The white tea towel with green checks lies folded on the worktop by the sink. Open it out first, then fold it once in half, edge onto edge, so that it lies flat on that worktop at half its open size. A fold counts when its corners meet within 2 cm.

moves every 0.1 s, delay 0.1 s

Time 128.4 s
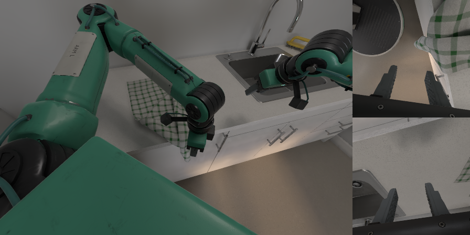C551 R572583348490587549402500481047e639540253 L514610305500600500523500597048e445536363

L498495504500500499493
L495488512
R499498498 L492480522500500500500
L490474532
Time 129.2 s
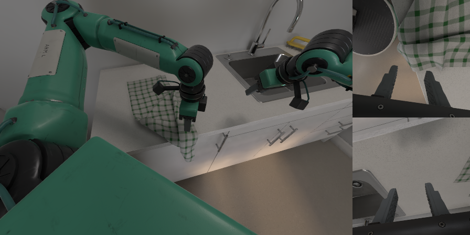C551 R572583348490587549402500481047e640540253 L508596324500600499523501597046e423534359

R468511516501503500500 L485495547500492501500e474506493
R465512518501503500500 L485501547500491500500
R465512518501502500500 L485504547501492500500
R466511517501503500500 L486505546501492500500
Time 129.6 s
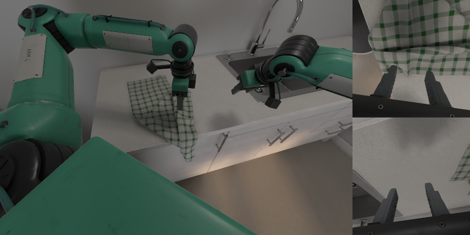C551 R560587355492586550401500484047e632541264 L502594345500600499512501599048e410536356

R467511516502503501500 L487506545501492500500
R467511516502502501500 L486506546501492500500
R467511517502502500500 L486506546501492500500e495504498
R466511517501503500500 L486505546501491500500
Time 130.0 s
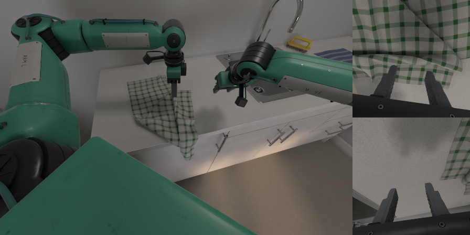C551 R545593363494585552401500488047e621543276 L496597366500600499500501600048e404541354

R466511517501503500500 L487505545501491500500
R467511517502503500500 L487506545501492500500
R467512516502503501500 L487505546501492500500
R467511516 L487505546501492500500
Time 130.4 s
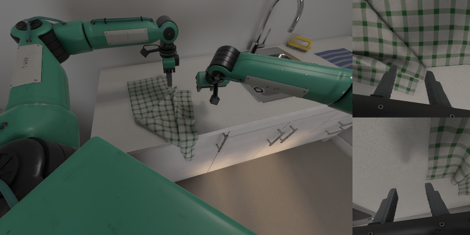C551 R530598372497584554400500493047e607545287 L490600387501600499487501599048e403543354

R467511517501502500500 L488505545501492500500e512501506
R467511517502503500500 L488505545501492500500e515500507
R470510515502503500500 L488504541501493500500
R477507511 L491503532501494500500
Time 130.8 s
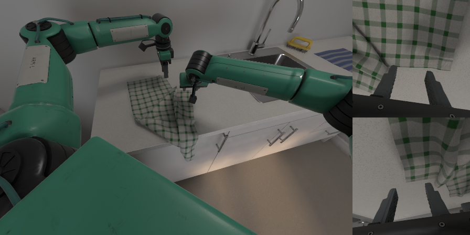C551 R515604380498583555400500497047e591549295 L484603408501600500475501597048e407544355

R486503506501501500500 L495501519501496500500
R495501501 L499499506
L501498500
hold
